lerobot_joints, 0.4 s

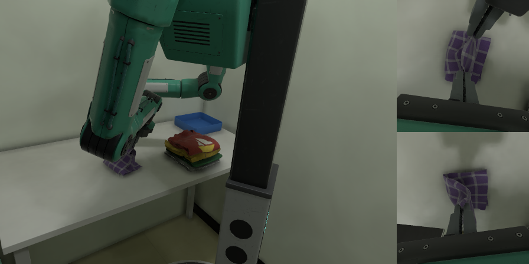R joints 11 22 -28 88 46 -89 50, 458 -169 108, -19 33 -92, -44 -87 -22, 4. L joints 19 0 -77 85 -4 -85 56, 376 -131 110, 38 0 -93, -35 -93 -15, 2. Torso joints 921. Base. Camera -182 719 603, 29 -88 -38, -93 -35 9
{"right_j1.pos": 10.9, "right_j2.pos": 21.6, "right_j3.pos": -28.4, "right_j4.pos": 87.8, "right_j5.pos": 46.4, "right_j6.pos": -89.4, "right_j7.pos": 49.8, "right_grip.pos": 4, "left_j1.pos": 18.9, "left_j2.pos": -0.3, "left_j3.pos": -77.4, "left_j4.pos": 85.3, "left_j5.pos": -3.6, "left_j6.pos": -84.9, "left_j7.pos": 55.6, "left_grip.pos": 2, "t1.pos": 920.8, "forward.pos": 0.0, "left.pos": 0.0, "turn_left.pos": 0.0}

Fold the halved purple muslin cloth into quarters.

{"right_j1.pos": 15.5, "right_j2.pos": 18.4, "right_j3.pos": -31.9, "right_j4.pos": 88.6, "right_j5.pos": 43.3, "right_j6.pos": -96.3, "right_j7.pos": 55.5, "right_grip.pos": 5, "left_j1.pos": 19.5, "left_j2.pos": 5.3, "left_j3.pos": -74.7, "left_j4.pos": 94.2, "left_j5.pos": 0.5, "left_j6.pos": -85.9, "left_j7.pos": 52.7, "left_grip.pos": 0, "t1.pos": 920.7, "forward.pos": 0.0, "left.pos": 0.0, "turn_left.pos": 0.0}
